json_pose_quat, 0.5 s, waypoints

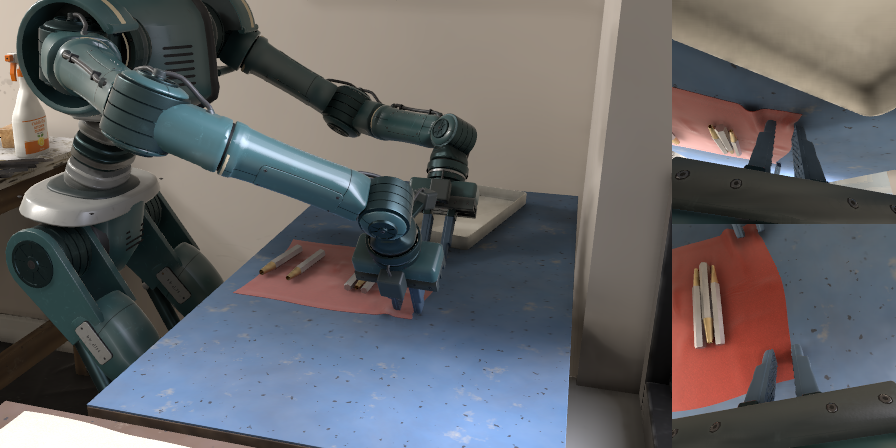R 551 -224 16, 3 57 -82, 100 -6 0, 19. L 549 -24 17, -2 -59 -81, 100 -3 0, 20. Base. Camera 760 -1237 475, -28 91 -32, 95 30 1
{"right": {"position": [0.551, -0.224, 0.016], "rotation": [0.206, -0.694, -0.655, -0.217], "gripper": 0.019}, "left": {"position": [0.549, -0.024, 0.017], "rotation": [0.215, 0.681, 0.664, -0.221], "gripper": 0.020}, "base": [0.000, 0.000, 0.000]}

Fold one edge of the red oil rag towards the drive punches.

{"right": {"position": [0.541, -0.224, 0.010], "rotation": [0.202, -0.695, -0.657, -0.212], "gripper": 0.000}, "left": {"position": [0.540, -0.023, 0.014], "rotation": [0.213, 0.682, 0.664, -0.220], "gripper": 0.002}}
